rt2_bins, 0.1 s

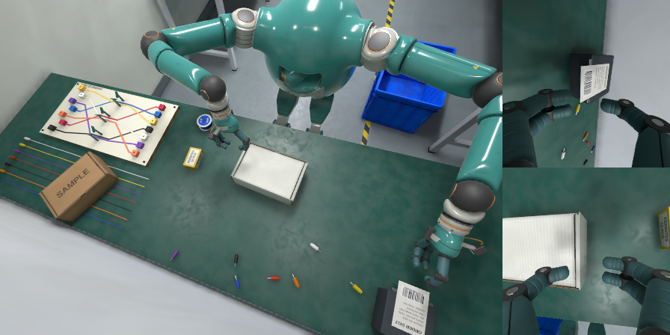R 506 -136 112, 24 18 -95, -2 -98 -19, 43, tips 0 -31 130, 12 29 131, -12 29 131. L 708 484 116, 76 -1 -65, 65 -3 76, 36, tips 0 27 130, 12 -26 131, -12 -26 131. Base. Camera 814 133 824, -33 -24 -91, -35 93 -12

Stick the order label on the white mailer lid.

0 128 128 128 128 128 128 170 128 128 128 128 128 128 128 128 128 129 128 126 128 128 128 192 128 127 128 128 129 128 128 129 128 128 128 128
